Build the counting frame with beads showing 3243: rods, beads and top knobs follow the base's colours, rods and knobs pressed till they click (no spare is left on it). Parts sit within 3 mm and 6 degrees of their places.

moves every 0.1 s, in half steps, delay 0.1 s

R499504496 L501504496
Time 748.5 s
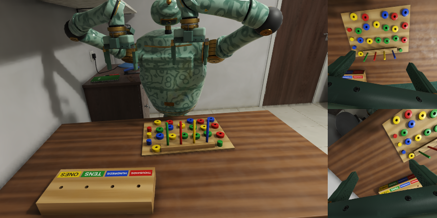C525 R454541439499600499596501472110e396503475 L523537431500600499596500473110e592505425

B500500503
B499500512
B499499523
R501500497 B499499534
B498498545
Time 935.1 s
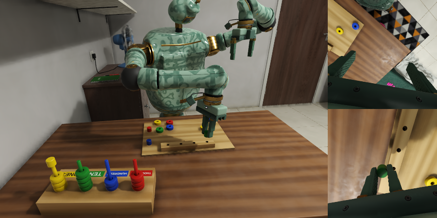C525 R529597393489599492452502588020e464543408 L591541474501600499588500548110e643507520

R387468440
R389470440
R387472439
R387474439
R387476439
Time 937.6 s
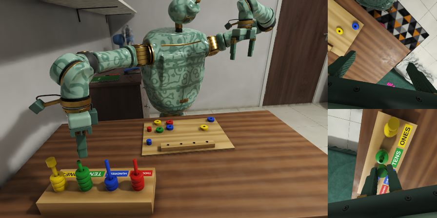C525 R438579350488599493451501587020e427532419 L591541474501600499588500548110e643507520

R500502494
hold
R499502492
R497502491
R494504489
R492504488
R489504487
R491502486
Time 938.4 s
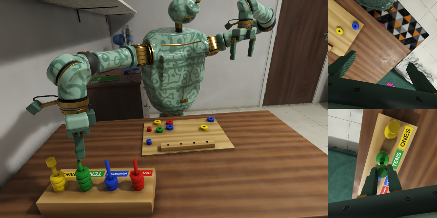C525 R436579349488599493451501587020e428532419 L591541474501600499588500548110e643507520

R492504488
R494508489
R499512492
R502514493
R500514494
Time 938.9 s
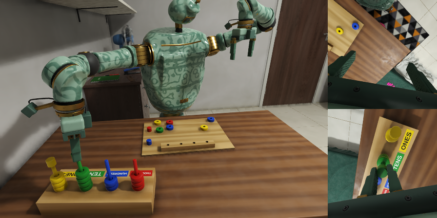C525 R435580348488599493451501587020e429533418 L591541474501600499588500548110e643507520

R500514494
R500514494
R502514493
R500516494
R500514494
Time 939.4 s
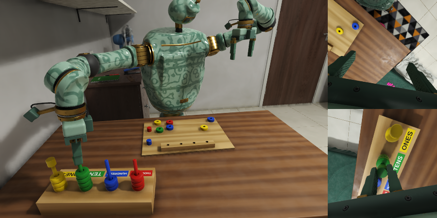C525 R435584349488599493451501587020e428534418 L591541474501600499588500548110e643507520

R500514494
R500514494
R499518492
R499522492
R499526492
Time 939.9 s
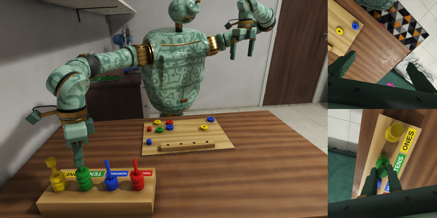C525 R435585349488599492451501587020e428535418 L591541474501600499588500548110e643507520

R499530492
R499508490 L502504493
R499508492502500499500
hold
hold
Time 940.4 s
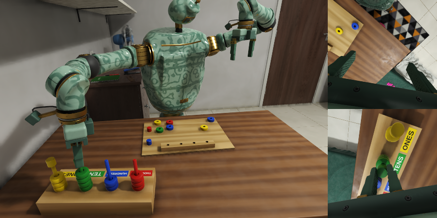C525 R435585349488599492451501587020e428535419 L592541474501600499588500548110e643508520

hold
hold
R499506492
R499504492
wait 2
R499502492
R499500492
R499498492
R499496492
R500502494 L504504499
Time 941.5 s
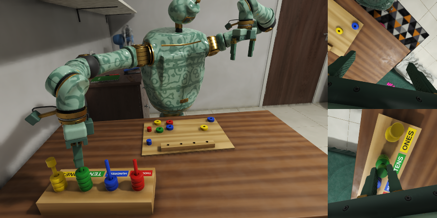C525 R435585349489599493451501587020e428535419 L592541474501600499588500548110e643508520

hold
R500502494500500500500
hold
hold
hold
R499502492500500500511
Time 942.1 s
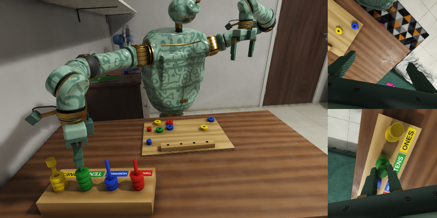C525 R435585349488599493451501587020e428535419 L592542474501600499588500548110e643508521

R502502495
R519502506
R539504520
R562514537
R579528555503500501500
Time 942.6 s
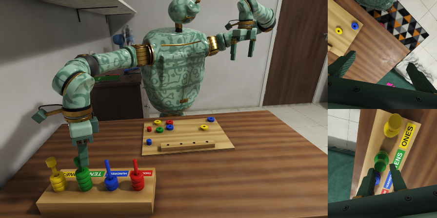C525 R441585352488599492452501587031e425535420 L592542474501600499588500548110e643508520

R585540565
R587546571
R582548575
R576548581
R569548586
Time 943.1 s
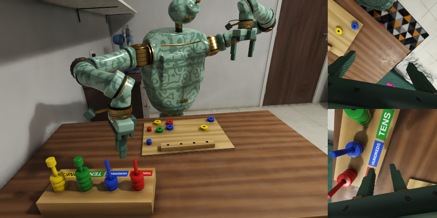C525 R463595371488599492451501587031e422540423 L592542474501600499588500548110e643508520

R564548590
R552546598502502499500
R539544603
R521538601
R508530593e464494530
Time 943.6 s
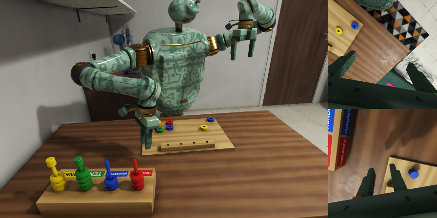C525 R477607398488599492452501588031e420544425 L592542474501600499588500548110e643508520

R500522570e465486527
R495514544e469490526
R497508520
L501500496
R499504498
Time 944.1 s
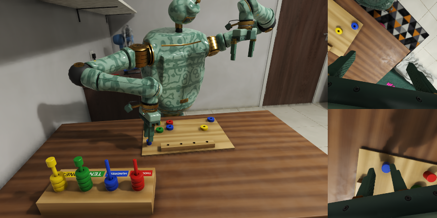C525 R477610412488599493452501588031e417544427 L592541474501600499588500548110e643508520

hold
R501504497
R501508504
R501514510
R500524506
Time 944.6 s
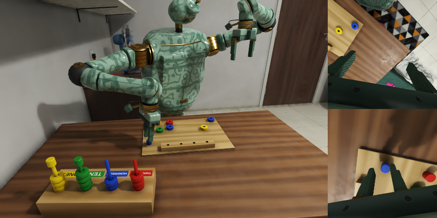C525 R477611413488599493452501588031e417544427 L592541474501600499588500548110e643508520

R502530499
R503528497
R501522497
R501516497
R501510497500500500468
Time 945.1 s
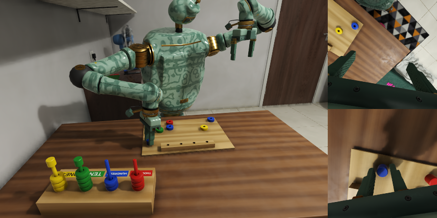C525 R477617414488599493452501588031e418546427 L592541474501600499588500548110e643508520

hold
R501504497
hold
R500502494
R495494474
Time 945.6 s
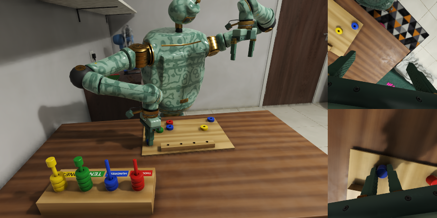C525 R477617413488599493452501588020e418546427 L592541474501600499588500548110e643508520

R488482449
R479466423
R474450403
R470440394
R470436394
